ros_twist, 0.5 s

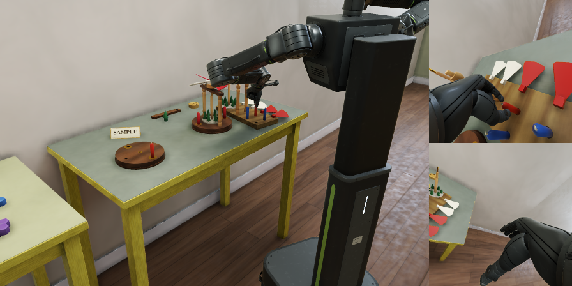R 371 -253 1261, 0 0 -100, 99 -10 0, 81, tips 13 -10 103, 18 89 104, 3 90 105, -11 90 102, -24 88 86. L 503 95 936, 0 0 -100, -97 26 0, 10, tips 12 -23 104, 13 -55 105, 5 -37 61, -8 -34 55, -18 -33 49. Base. Camera -931 929 1521, 83 -35 -44, -39 -92 0

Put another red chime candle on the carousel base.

right_twist: {linear: {x: 0.000, y: 0.000, z: 0.000}, angular: {x: 0.00, y: 0.00, z: 0.00}}
right_gripper: {position: 0.081}
right_thumb: {thumb_x: 0.000, thumb_y: 0.000, thumb_z: 0.000}
right_index: {index_x: 0.000, index_y: 0.000, index_z: 0.000}
right_middle: {middle_x: 0.000, middle_y: 0.000, middle_z: 0.000}
right_ring: {ring_x: 0.000, ring_y: 0.000, ring_z: 0.000}
right_little: {little_x: 0.000, little_y: 0.000, little_z: 0.000}
left_twist: {linear: {x: 0.001, y: 0.000, z: -0.006}, angular: {x: 0.00, y: 0.00, z: 0.00}}
left_gripper: {position: 0.000}
left_thumb: {thumb_x: 0.000, thumb_y: -0.012, thumb_z: 0.000}
left_index: {index_x: 0.002, index_y: 0.017, index_z: 0.002}
left_middle: {middle_x: -0.002, middle_y: 0.000, middle_z: 0.001}
left_ring: {ring_x: 0.000, ring_y: 0.000, ring_z: 0.000}
left_little: {little_x: 0.000, little_y: 0.000, little_z: 0.000}
cmd_vel: {linear: {x: 0.000, y: 0.000}, angular: {z: 0.000}}
